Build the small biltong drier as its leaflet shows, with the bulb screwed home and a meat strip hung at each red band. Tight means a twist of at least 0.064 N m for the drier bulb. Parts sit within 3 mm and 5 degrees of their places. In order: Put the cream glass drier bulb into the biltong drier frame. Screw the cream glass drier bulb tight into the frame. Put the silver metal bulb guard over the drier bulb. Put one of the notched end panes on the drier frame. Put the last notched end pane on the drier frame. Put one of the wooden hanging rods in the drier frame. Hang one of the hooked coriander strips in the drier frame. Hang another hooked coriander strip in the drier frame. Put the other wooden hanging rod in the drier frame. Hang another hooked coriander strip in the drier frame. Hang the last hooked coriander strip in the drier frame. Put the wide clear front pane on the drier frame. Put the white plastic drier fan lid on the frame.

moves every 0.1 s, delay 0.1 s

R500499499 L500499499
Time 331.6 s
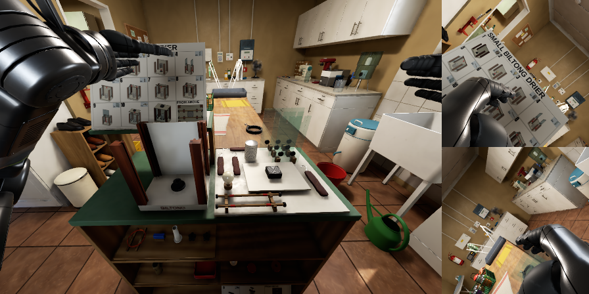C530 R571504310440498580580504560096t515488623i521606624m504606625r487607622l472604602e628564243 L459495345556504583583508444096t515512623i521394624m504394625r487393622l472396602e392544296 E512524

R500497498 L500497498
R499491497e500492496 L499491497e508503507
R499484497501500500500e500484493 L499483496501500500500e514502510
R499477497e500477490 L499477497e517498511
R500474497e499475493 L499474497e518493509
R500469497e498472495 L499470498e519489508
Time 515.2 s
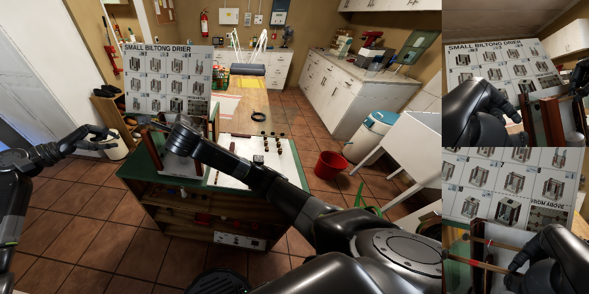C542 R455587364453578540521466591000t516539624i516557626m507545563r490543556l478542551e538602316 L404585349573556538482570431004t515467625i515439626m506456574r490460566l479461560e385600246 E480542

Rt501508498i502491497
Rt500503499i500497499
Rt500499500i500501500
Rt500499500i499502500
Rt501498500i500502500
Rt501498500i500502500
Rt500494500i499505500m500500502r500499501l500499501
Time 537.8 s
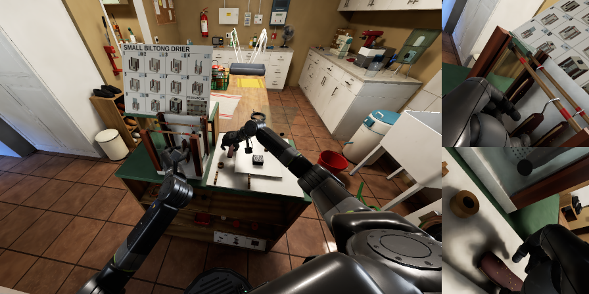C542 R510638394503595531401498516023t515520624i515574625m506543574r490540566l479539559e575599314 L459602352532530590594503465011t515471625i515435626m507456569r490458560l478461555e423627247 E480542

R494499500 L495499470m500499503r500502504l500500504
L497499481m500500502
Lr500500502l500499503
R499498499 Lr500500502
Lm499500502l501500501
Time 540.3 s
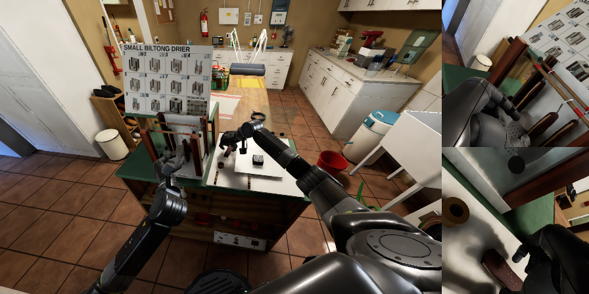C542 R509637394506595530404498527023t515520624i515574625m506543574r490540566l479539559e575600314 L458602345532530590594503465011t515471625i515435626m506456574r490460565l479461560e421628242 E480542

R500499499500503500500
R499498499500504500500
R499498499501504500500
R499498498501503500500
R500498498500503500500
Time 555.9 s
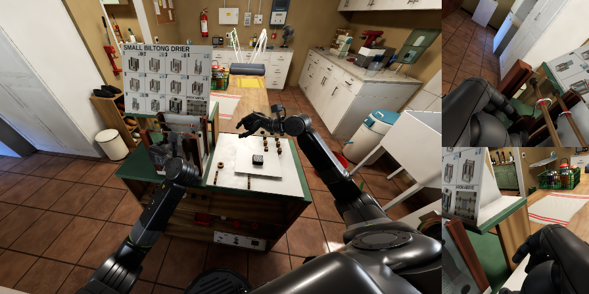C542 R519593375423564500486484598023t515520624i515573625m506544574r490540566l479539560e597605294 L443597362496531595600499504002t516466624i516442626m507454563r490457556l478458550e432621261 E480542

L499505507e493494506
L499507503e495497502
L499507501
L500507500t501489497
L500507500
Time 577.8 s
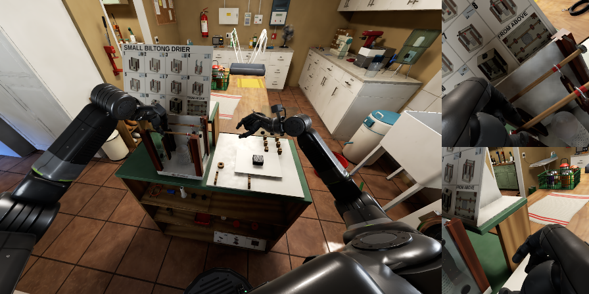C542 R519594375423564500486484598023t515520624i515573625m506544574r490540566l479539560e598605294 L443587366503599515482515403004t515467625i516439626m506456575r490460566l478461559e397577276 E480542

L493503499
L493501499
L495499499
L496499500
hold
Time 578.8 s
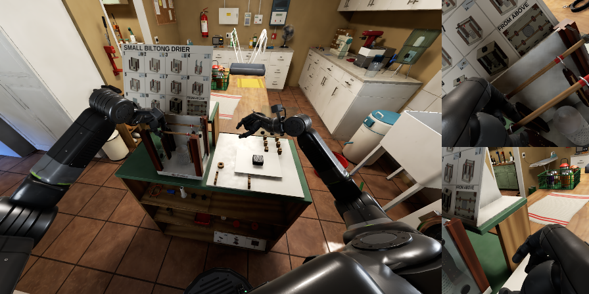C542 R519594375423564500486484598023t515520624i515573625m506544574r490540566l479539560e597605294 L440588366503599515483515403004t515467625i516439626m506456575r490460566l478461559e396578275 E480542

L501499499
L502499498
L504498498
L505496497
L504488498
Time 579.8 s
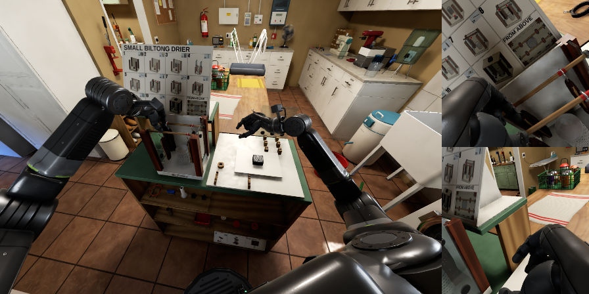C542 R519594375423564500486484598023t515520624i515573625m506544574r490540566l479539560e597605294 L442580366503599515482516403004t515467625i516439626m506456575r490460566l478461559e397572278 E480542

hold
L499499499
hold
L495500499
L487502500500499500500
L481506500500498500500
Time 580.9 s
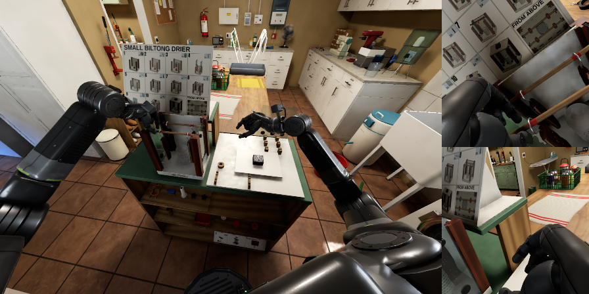C542 R519593375423564500486484598023t515520624i515573625m506544574r490540566l479539560e598605294 L435586367502599515485515402004t515467625i516439626m506456575r490460566l478461559e394576275 E480542

L502508498
L504503498
L504500498
L505499498
hold
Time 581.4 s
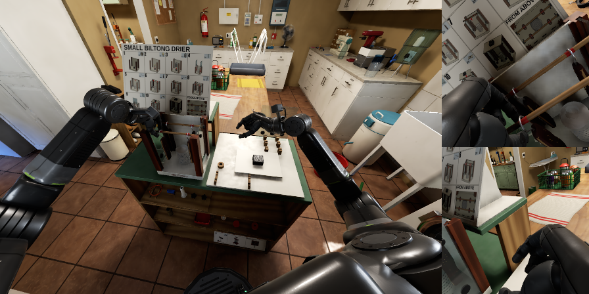C542 R519594375423564500486484598023t515520624i515573625m506544574r490540566l479539560e598605294 L437588367502599515485515402004t515467625i516439626m506456575r490460566l478461559e395577274 E480542

L501499498
hold
hold
L498499499
L497499499
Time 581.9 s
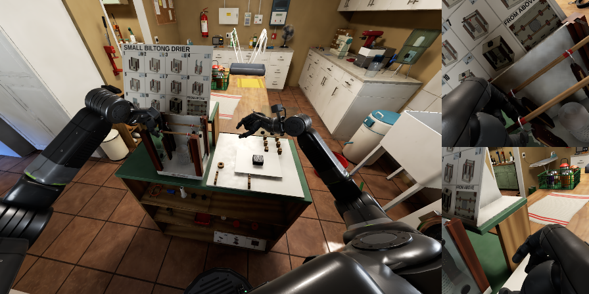C542 R519594375423564500486484598023t515520624i515573625m506544574r490540566l479539560e598605294 L437588367502599515485515402004t515467625i516439626m506456575r490460566l478461559e395577275 E480542

L495498499
L493495499
L495488499
L497480499
L500476499
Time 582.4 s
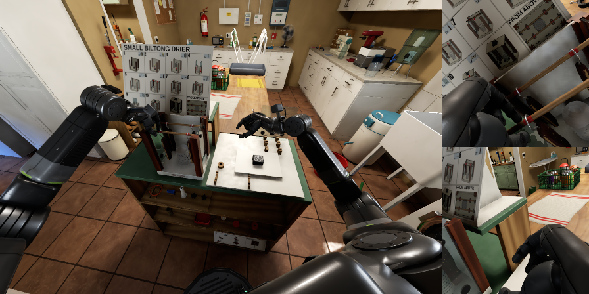C542 R519593375423564500486484598023t515520624i515573625m506544574r490540566l479539560e598605294 L435585367502599515485515402004t515467625i516439626m506456575r490460566l478461559e395575275 E480542

L500479498
L500486498
hold
hold
hold
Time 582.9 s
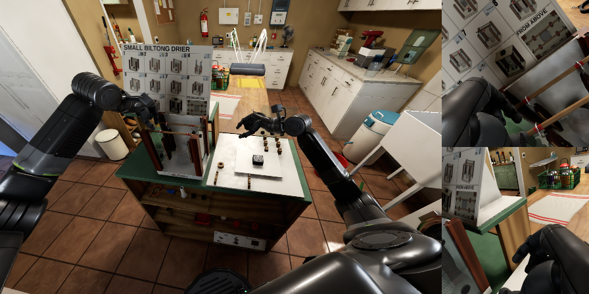C542 R519594375423564500486484598023t515520624i515573625m506544574r490540566l479539560e597605294 L435579367502599515485515402004t515467625i516439626m506456575r490460566l478461559e395572276 E480542

L506500498500499500500
L514501497
L521502496500499500500
L522504495501499500500
L520507495501499500500
L516510496500498500500
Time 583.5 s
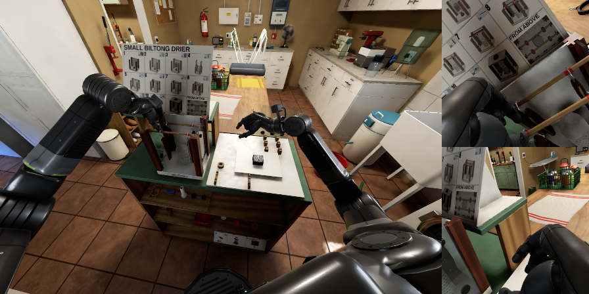C542 R519594375423564500486484598023t515520624i515573625m506544574r490540566l479539560e597605294 L443580366502599516487516402004t515467625i516439626m506456575r490460566l478461559e398574278 E480542

L509511497
L504510498
L499509498
L499507498
L499505498
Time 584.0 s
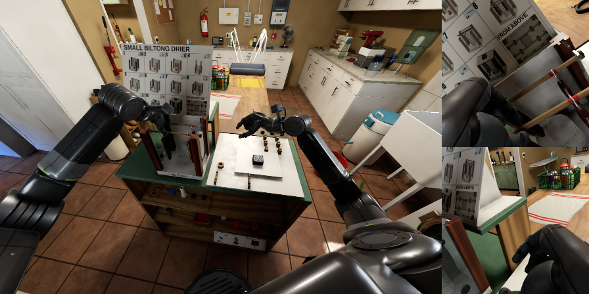C542 R519594375423564500486484598023t515520624i515573625m506544574r490540566l479539560e597605294 L446586365501599515489515402004t515467625i516439626m506456575r490460566l478461559e399577278 E480542

hold
hold
hold
L499498499t500494500i501507500
hold
Lt500494500i501508500
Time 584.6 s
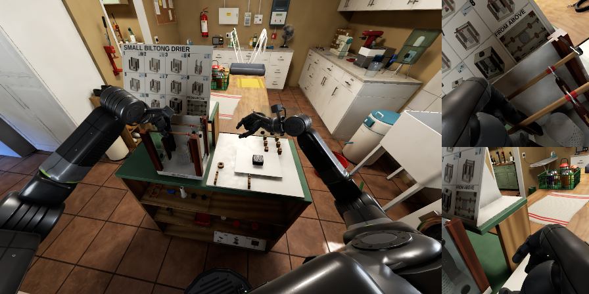C542 R519594375423564500486484598023t515520624i515573625m506544574r490540566l479539560e597605294 L446587365501599515488515402003t515466625i516440626m506456575r490460566l478461559e399577278 E480542

Lt500499499
Lt500495498i501507497m500500498r500499498l501500499
Lm500500497r500500497l501499498
Li501506498m500500497l501500497
Lm500500497r500500497
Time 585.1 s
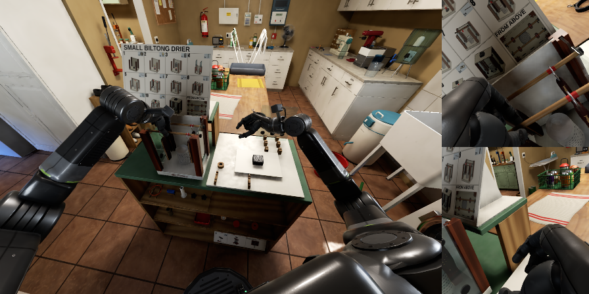C542 R519594375423564500486484598023t515520624i515573625m506544574r490540566l479539560e597605294 L446587365501599515488515402000t515463624i516445626m506456572r490460564l479460558e399577277 E480542

Lm500500497l500500498
Lr500499498
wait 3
L499499499
L498499499
hold
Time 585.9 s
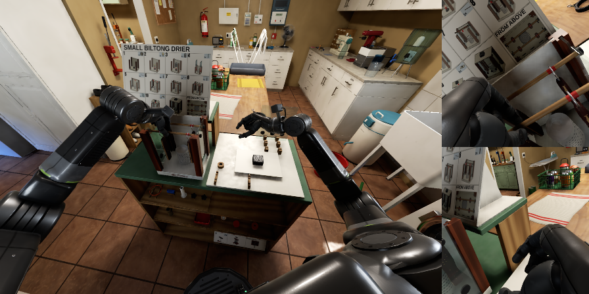C542 R519594375423564500486484598023t515520624i515573625m506544574r490540566l479539560e597605294 L446587365501599515488515402000t515463624i516445626m506456569r490459561l479460556e399577278 E480542

L498498499
hold
hold
hold
Lt501497499i501504499m500500499
Lt500499500i500501500m500500499
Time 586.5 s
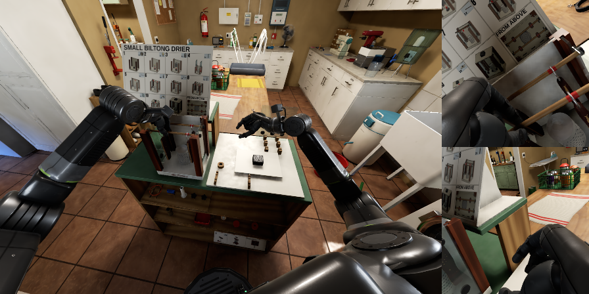C542 R519594375423564500486484598023t515520624i515573625m506544574r490540566l479539560e597605294 L446587366501599515488515402000t515463624i516445626m506456569r490459561l479460556e399577278 E480542

Lt500501500i500499500m500500501
Lt500501500i500499500m500500501
Lt500502500i500498500
Lt500502500i500497500
Lt500505500i499494500r500500501l500500501
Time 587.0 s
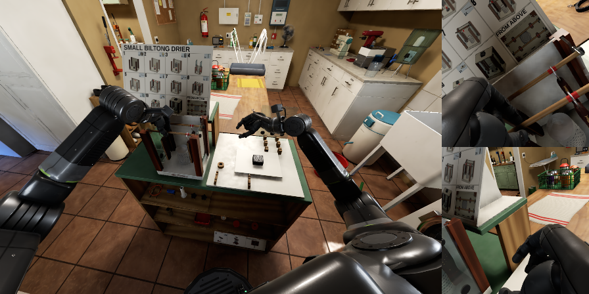C542 R519593375423564500486484598023t515520624i515573625m506544574r490540566l479539560e597605294 L446587366501599515488515402002t515466625i516442627m506456569r490459561l479460556e399577278 E480542

Lt500503500i499495499m500500503r500500502l500500502
Li499497499m500500502
Lm500500502r500500502l500500502
Lm500500502r500500502l500500502
Lr500500502
Lm500500502r500500502
hold
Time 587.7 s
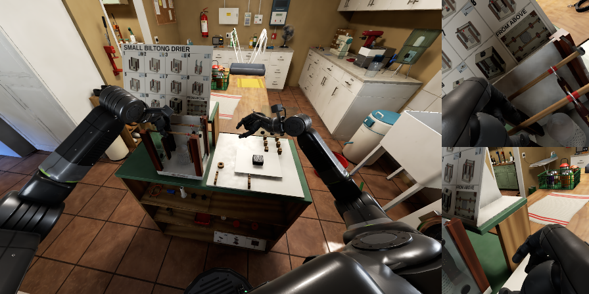C542 R519594375423564500486484598023t515520624i515573625m506544574r490540566l479539560e597605294 L446587366501599515488515402007t515469625i515438625m507456574r490459566l478460559e399577278 E480542

Li500501500
L499496498
L499491498
L499485499
L500482499
L500481499
L499481498
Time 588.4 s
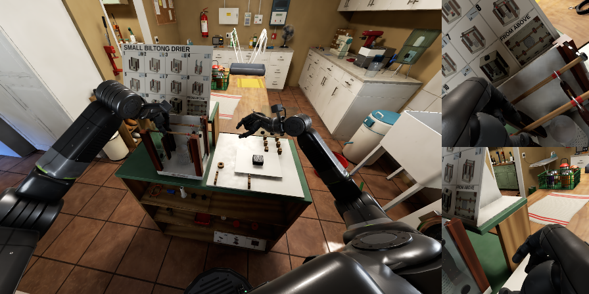C542 R519593375423564500486484598023t515520624i515573625m506544574r490540566l479539560e597605294 L446582366502599515488515402006t515469625i516439625m507456574r490459566l478460559e399575279 E480542

L499487498
hold
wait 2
Rt500499500i500502500m500500501
Rt500493501i501510502m499501510
Rt500481502i503520502m498512534
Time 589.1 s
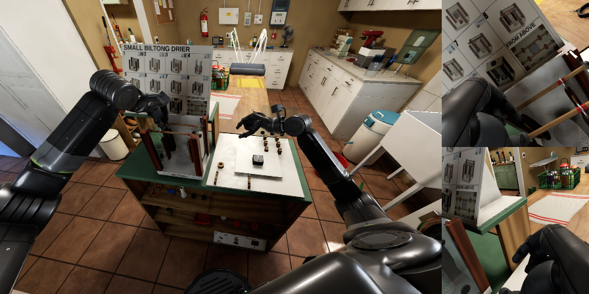C542 R519594375423564500486484598024t515520624i515574625m506544574r490540566l479539560e597605294 L446578365501599515488515402006t515469625i516439625m507456574r490459566l478460559e400572280 E480542

Rt500473499i507526499m497540547
Rt500475497i505520497m500560538
Ri506513497m502544518
Rm503525502
Rm501510499
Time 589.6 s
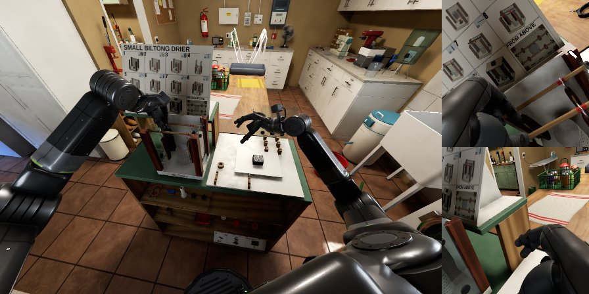C542 R519594375423564500486484598095t515490624i522603625m505596626r490540566l479539560e597605294 L446578365501599515488515402006t515469625i516439625m507456574r490459566l478460559e400572280 E480542

hold
R503497502500501499500t500505501i500491501m500492500 L495495497501501497500
R511493508499503497500t500511501i500485501m500487500 L487489494502503493500e486501490
R521489516499505495500t500513501i500486500m500487500 L473485489504507487500
R530485523498507493500t500513500i500488500m500488500 L460483484507511482500
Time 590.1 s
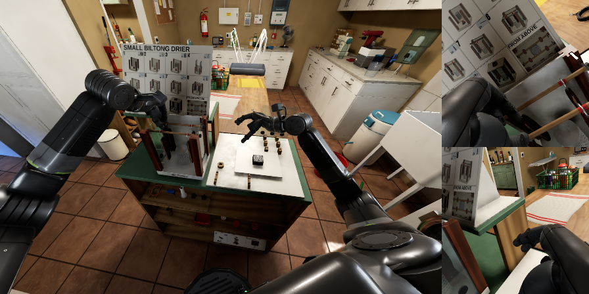C542 R521593377424565500487485598089t515493624i524597625m506597625r490540566l479539560e598604294 L444576365505599516488517402006t515469625i516439625m507456574r490459566l478460559e398572278 E480542

R536483529497508491500t500512500i500488500m500488500 L449486480510514478500
R540482532497509490500t500513500i500487500m500488500 L443492478512515477500
R541482533497509490500t500513500i500488500m500488500 L442502478514515477500
R541483533498509490500t500511500i500488500m500488500 L444512479516514478500
R542483533498509490500t500510500i500488500m500488500 L447521480518512478500
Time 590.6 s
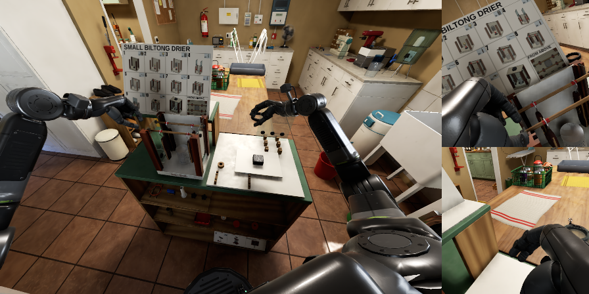C542 R540585393435576507499491600046t515515624i524575625m506577625r490540566l479539560e600590304 L421571356545585527475541412006t515469625i516439625m507456574r490459566l478460559e383586257 E480542

R541484533498509490500t500509500i500495500m500494500 L453529482518510478500
R541484533499508490500t500509500i500496500m500495500 L463532484515508480500
R540484534499508490500t500501500m500499500 L475530489512506484500
R539486534500508490500t500506499i499494499m500495499r500500498l500501498 L487521493508504490500
R537489534500508491500t500502500i500499500m500498500r500501500l501500500 L495510496
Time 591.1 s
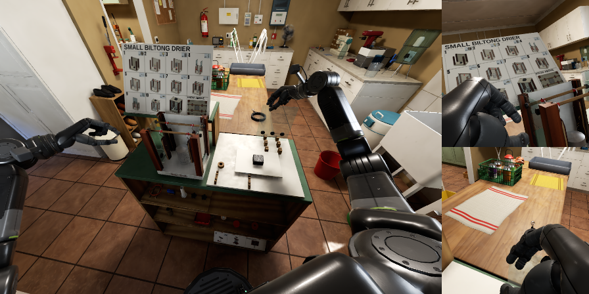C542 R561579409450586512511493599026t515525624i524566625m506567625r490540566l479539560e596578314 L404583350572558538482568429006t515469625i516439625m507456574r490459566l478460559e387602248 E480542

R531494529500506492500t500506498i500498499m500498499r500500499
R522500520500504494500t500500501i500502501m500501501r500500501l500500501
R512504511501503496500t500503500i500499500m500498500
Rt501508498i499496499m500495499r500500498l500501498
Rt500499500i500501500m500501500r500500501l501500500 L500499499
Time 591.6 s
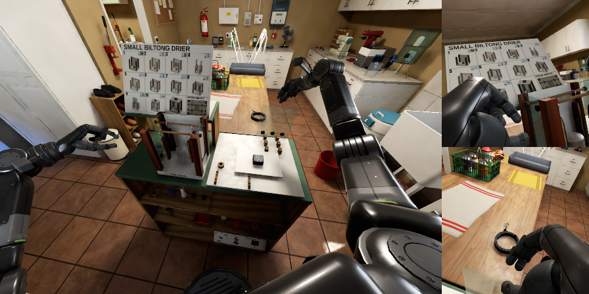C542 R572578420459590514518492598021t515529624i524565625m506565625r490540566l479539559e591572319 L403585349573556538482570431006t515469625i516439625m507456574r490459566l478460559e388602248 E480542

Rr500500501l500500501
hold
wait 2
R499498498
R499497498
hold
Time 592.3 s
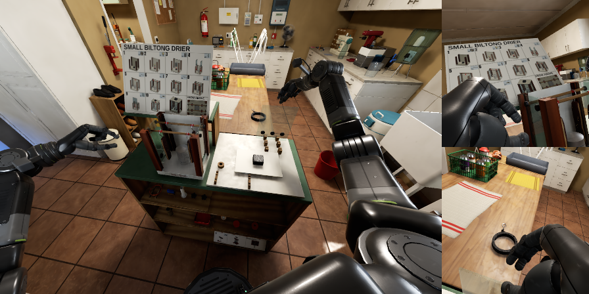C542 R573578420459590516519492598022t515528624i524565625m506566625r490540566l478539560e591572319 L403585349573556538482570431006t515469625i516439625m507456574r490459566l478460559e388602248 E480542

hold
hold
R498507497
R497516497
R498523497
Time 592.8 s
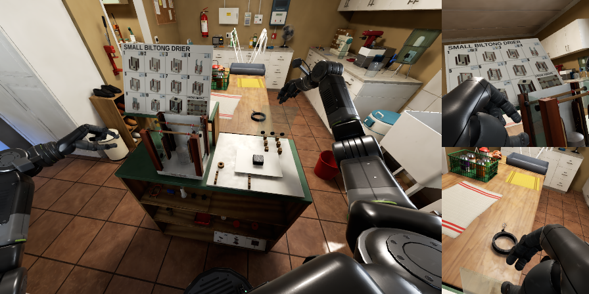C542 R572581420459590516519492598022t515528624i524565625m506566625r490540566l478539560e592574318 L403585349573556538482570431006t515469625i516439625m507456574r490459566l478460559e388602248 E480542

R499522498
R500520498
R499516498
R499509498
hold
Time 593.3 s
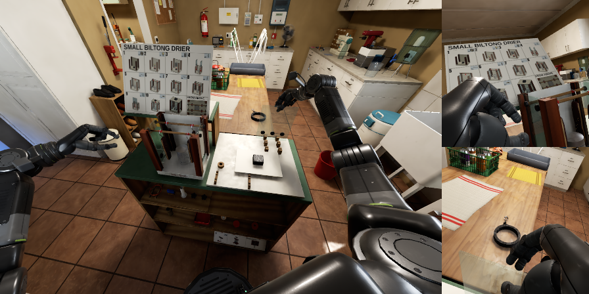C542 R572590420459590516519491598022t515528624i524565625m506566625r490540566l478539560e593579316 L403585349573556538482570431006t515469625i516439625m507456574r490459566l478460559e387602248 E480542

hold
R500499499
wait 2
Rt500505500i500495500m500495500
hold
Ri500495500m500495500
Rt500504500i500495500m500495500
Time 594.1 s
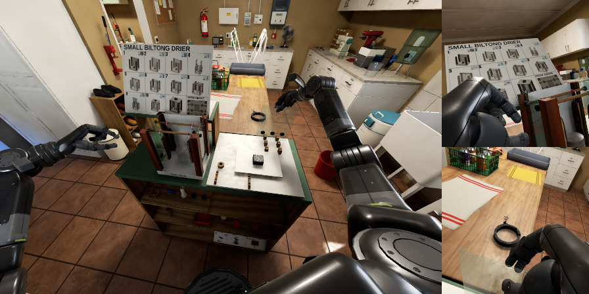C542 R572590420459590516519491598014t515532624i524561625m506562625r490540566l478539560e593579316 L403585349573556538482570431006t515469625i516439625m507456574r490459566l478460559e388602248 E480542

Rt500503500i500495500m500495500
Rt500503500i500495500m500495500
Rt500504500i500494500m500495500
Rt500504500i500494500m500495500
Rt500504500m500495500
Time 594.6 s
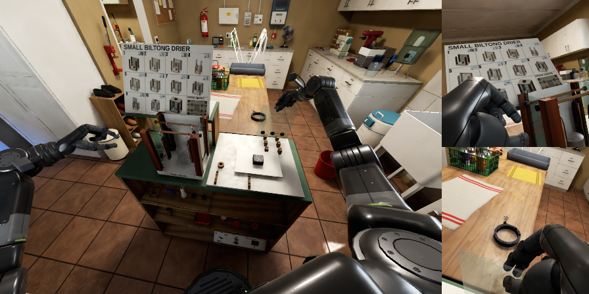C542 R572590420459590516519491598002t515537624i524554626m506554625r490540566l478539560e593579316 L403585349573556538482570431006t515469625i516439625m507456574r490459566l478460559e388602248 E480542

Rt500503499i499498499m500499499r500500499l501500499
Rt501510496i498496497m500497497r500500497l501500498
Rt502517493i498493496m499494496l501500497
Rm499493496r500500497
Ri498491497r500500497l501500497
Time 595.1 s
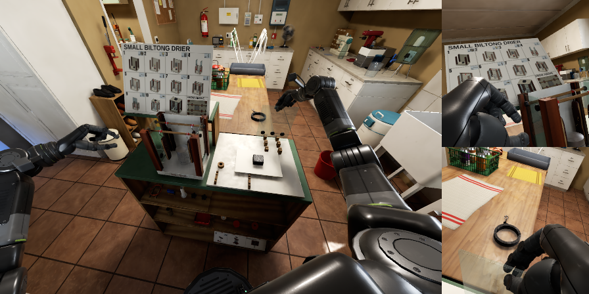C542 R572591420459590515519492598000t515539624i524553625m506553625r490540564l479539557e593579316 L403585349573556538482570431006t515469625i516439625m507456574r490459566l478460559e388602248 E480542

Rr500500497
Rr500500497l500500498
Rr500500497l500500498
hold
Rr500501497l500501498
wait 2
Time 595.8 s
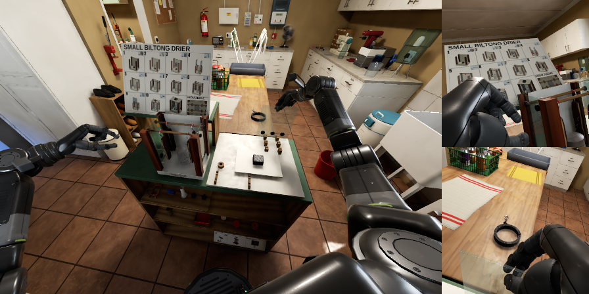C542 R572590420459590516519492598000t515539624i523553626m506553625r491540558l479540553e593579316 L403585349573556538482570431006t515469625i516439625m507456574r490459566l478460559e388602248 E480542

Rr499501499l500501499
R499492498
R499483498
R499472498r500501499l500501499
R500464498
R499465493502499501500
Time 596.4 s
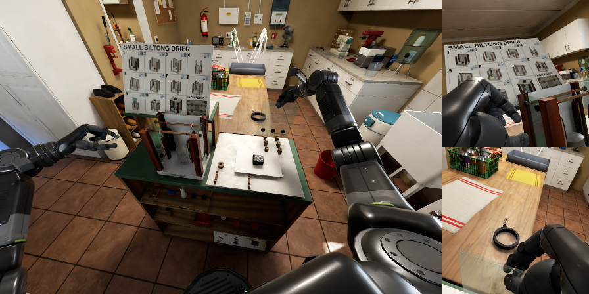C542 R572583420459590516519492598000t515539624i523553625m506553625r490542556l478542551e592575317 L403585349573556538482570431006t515469625i516439625m507456574r490459566l478460559e387602248 E480542

R497472485504498504500
R494481471508495508500
R492484456511492512500 L500499498
R488482446512490515500
R484479442510488516500
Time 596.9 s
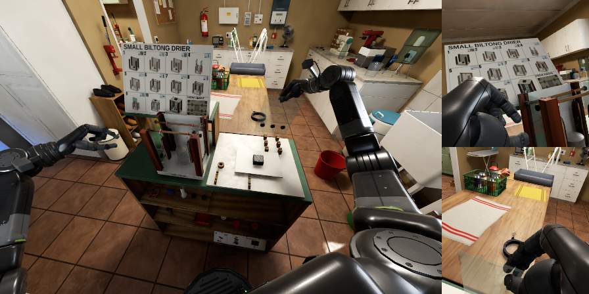C542 R569573408449583522513482598000t515539624i523553626m506553625r490542556l478542551e600579310 L403585349573556538482570431006t515469625i516439625m507456574r490459566l478460559e388602248 E480542

R479477444508487517500
R476476447506487516500
R473473450503487515500
R471471453501486513500
R469468457499487512500
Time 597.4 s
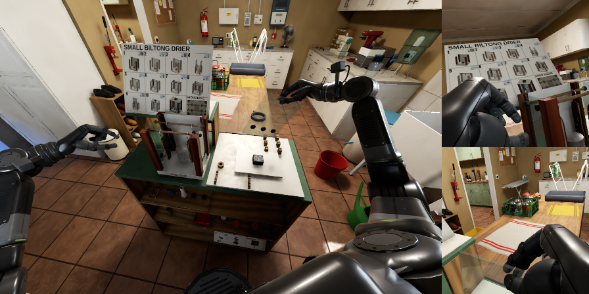C542 R558562384426565518500473596000t515539624i523553626m506553625r490542556l478542551e610588294 L403585349573556538482570431006t515469625i516439625m507456574r490459566l478460559e387602249 E480542

R465467460498487511500
R462465463497488509500
R460465467495489506500
R457464470494491504500
R455464474493492503500
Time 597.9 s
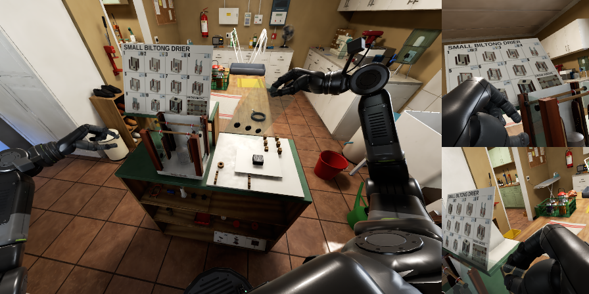C542 R538545365416554498484478596000t515539624i523553626m506553625r490542556l478542551e609585298 L403585350573556538482570431006t515469625i516439625m507456574r490459566l478460559e387602249 E480542

R452464477493494501500
R450465481493496499500
R448467484493498496500t501515494m500494497r500501500
R445468486493499495500
R443470489493501493500
